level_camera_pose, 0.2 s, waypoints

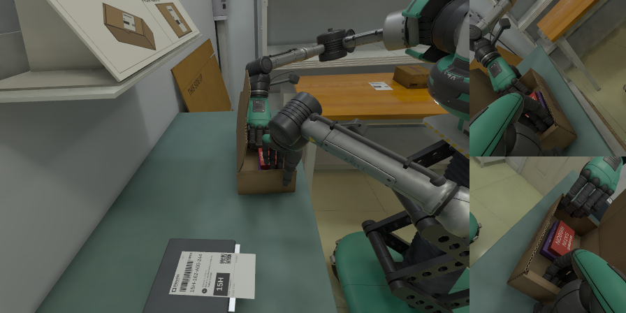R 57 382 664, -3 99 10, -8 10 -99, 31, tips 15 24 125, 21 69 125, 4 70 125, -12 70 122, -27 73 109. L 91 346 461, -6 100 8, -9 7 -99, 32, tips 15 -23 124, 21 -71 126, 4 -70 125, -13 -73 122, -28 -72 110. Base. Camera 1201, -4 54 84, 100 7 0
R514595416497599510492510401031t500500500i500500500m500500500r500500500l500500500 L523586365494600508491507401032t500500500i500500500m500500500r500500500l500500500 B500500500

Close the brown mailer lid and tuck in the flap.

R515599417497599513493513401038i500514502m500500501 L523573360495600508505508400049t500510500i500490500m500490500r500491500l500490499
